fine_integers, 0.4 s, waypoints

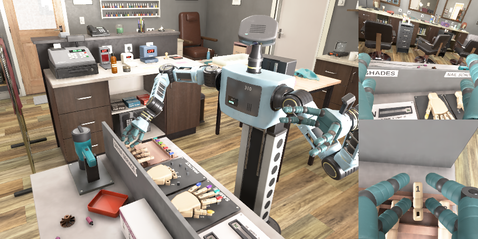R 558 -298 70, 72 -2 -70, -2 -100 0, 19, tips 19 -18 131, 19 17 131, -19 17 131, -19 -17 131. L 423 429 393, 92 -40 -7, -37 -90 24, 112, tips 19 66 131, 19 -66 131, -19 -66 131, -19 66 131. Base. Camera 1051 706 704, -57 -71 -42, -78 62 1
55841,-29807,7039,28857,-331,12175,1854,1858,-1787,13125,1857,1687,13108,-1857,1709,13095,-1857,-1716,13106,42322,42941,39349,20204,-1730,17898,11170,1858,6612,13103,1857,-6614,13101,-1857,-6614,13101,-1857,6616,13100,0,0,0

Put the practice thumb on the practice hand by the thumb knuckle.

55987,-29833,6654,28851,-331,12188,2060,1858,-1850,13141,1857,1846,13150,-1857,1869,13148,-1857,-1870,13147,42310,42965,39341,20196,-1734,17912,11170,1857,6612,13103,1857,-6616,13100,-1857,-6616,13100,-1857,6616,13100,3,-17,0
